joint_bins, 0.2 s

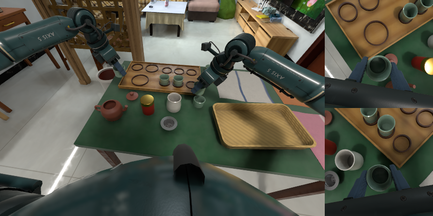R joints 72 33 -69 93 -105 77 0, 540 -77 98, 23 35 -91, 83 -56 -1, 50. L joints 88 51 -84 85 -88 75 -12, 570 261 130, 24 -24 -94, -71 -71 0, 50. Torso joints 285. Base. Head 8 50. Camera 106 11 459, 64 9 -76, 14 -99 0

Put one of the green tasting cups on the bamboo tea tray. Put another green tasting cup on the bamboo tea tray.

133 113 128 96 128 126 117 109 128 128 128 128 128 128 128 110 128 128 128 128 128 128
